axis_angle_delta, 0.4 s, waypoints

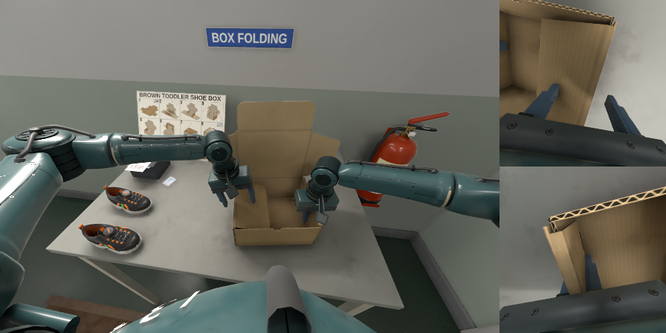R 450 -127 33, 1 0 -100, -17 99 0, 9. L 442 97 93, 3 -20 -98, -17 97 -20, 78. Base. Head 9 41. Camera 112 13 531, 74 11 -66, 15 -99 0

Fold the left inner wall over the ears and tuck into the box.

right position: 0.0 0.0 0.1; rotation: 0.59 0.62 -0.52 0.3; gripper: 0.7
left position: -0.1 0.8 -0.9; rotation: 0.98 0.19 0.02 12.0; gripper: 7.8
base: 0.0 0.0 0.0
